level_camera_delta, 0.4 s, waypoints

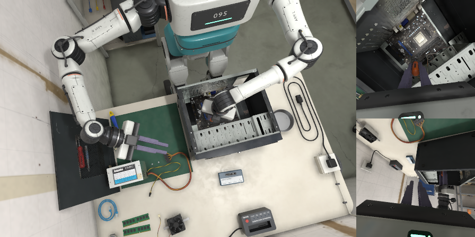R -62 782 64, 83 53 -16, 19 0 98, 16. L 153 948 219, 0 100 0, 95 0 -30, 20. Base. Camera 1802, -1 97 22, 100 1 0

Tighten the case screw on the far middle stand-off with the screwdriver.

R500500500 L500499500500393500480 B500500500
